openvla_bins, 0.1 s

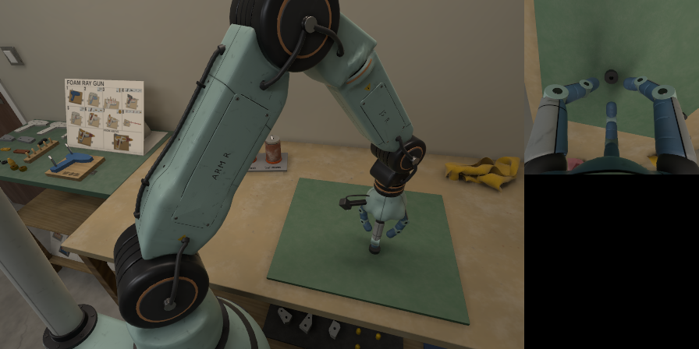R 284 146 723, 10 78 62, 47 -59 66, 42, tips 0 -29 147, 25 14 147, -25 14 146. Base. Camera 664, -9 -78 -62

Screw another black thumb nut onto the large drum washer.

128 131 130 128 128 128 75 128 128 128 128 128 128 128 128 128 128 128 128
